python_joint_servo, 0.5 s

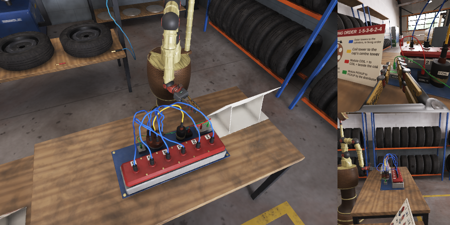R joints 30 -2 85 91 135 80 5, 561 -86 117, 96 25 -11, 25 -97 -2, 19. Torso joints 220. Base. Camera 1242 -657 1059, -58 31 -75, 46 89 1
arm.servo_j([0.530, -0.032, 1.479, 1.592, 2.350, 1.392, 0.091])
arm.gripper.move(0.019)
torso.move(0.220)
base.move(0.000, 0.000, 0.000)

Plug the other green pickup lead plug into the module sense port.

arm.servo_j([0.568, -0.161, 1.403, 1.730, 2.294, 1.353, 0.145])
arm.gripper.move(0.059)
